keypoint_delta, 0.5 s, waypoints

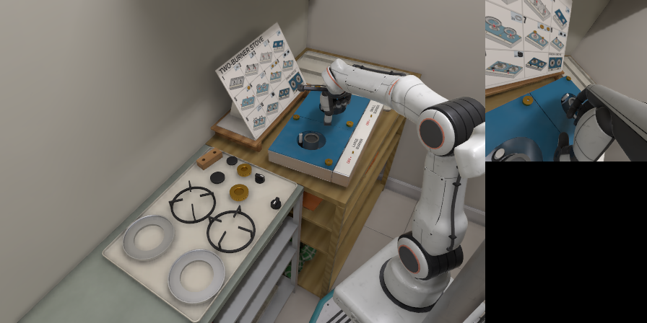R 249 841 1039, 2 100 -1, 21 1 98, 21, tips 23 37 154, 24 96 156, 9 62 105, -14 57 94, -31 56 84. Base. Camera 942, -6 71 70, 100 8 0

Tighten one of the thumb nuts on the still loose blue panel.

R458500514524500502471499505t500500500i500500500m500500500r500500500l500500500
